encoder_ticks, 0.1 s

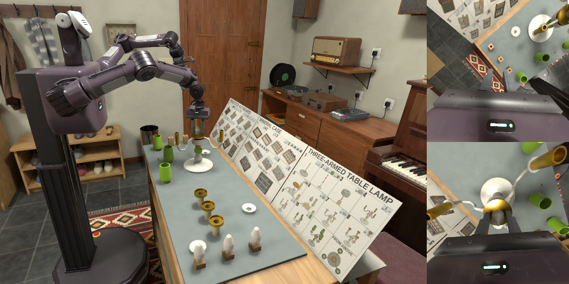R joints 114 -9 -129 60 -63 42 -92, 574 28 218, -1 -1 -100, -96 29 0, 36. L joints 146 53 -136 89 -80 31 87, 529 363 370, 17 -11 -98, -53 -85 1, 23. Torso joints 758. Base. Camera 450 -1202 714, 15 90 -41, 99 -16 1
3344,1944,575,2727,1331,2521,997,36,3706,2652,501,3063,1137,2402,3041,23,758,0,0,2048

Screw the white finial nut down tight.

3344,1944,575,2727,1330,2521,998,0,3706,2652,501,3063,1137,2402,3041,23,758,0,0,2048
